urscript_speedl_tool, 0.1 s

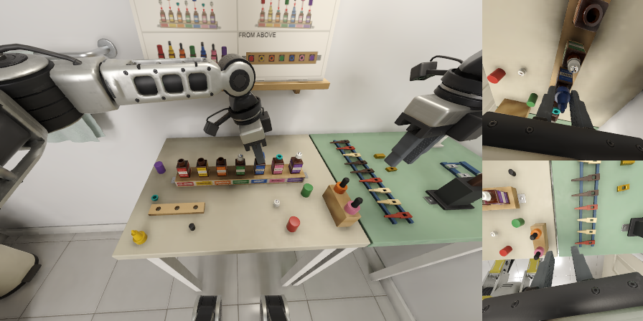R 318 221 228, 0 100 1, 98 0 22, 30. L 50 296 318, 29 96 2, -8 0 100, 24. Base. Head 0 45. Camera 393, 0 71 71, 100 0 0

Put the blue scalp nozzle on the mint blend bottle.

speedl(in_tool([0.000, 0.000, 0.000, 0.00, 0.00, 0.00]), a=5) # right
rq_move(187) # right
speedl(in_tool([-0.008, 0.000, 0.007, 0.01, 0.36, 0.00]), a=5) # left
rq_move(255) # left
set_base([0.000, 0.000, 0.00])
set_head([0.00, 0.00])
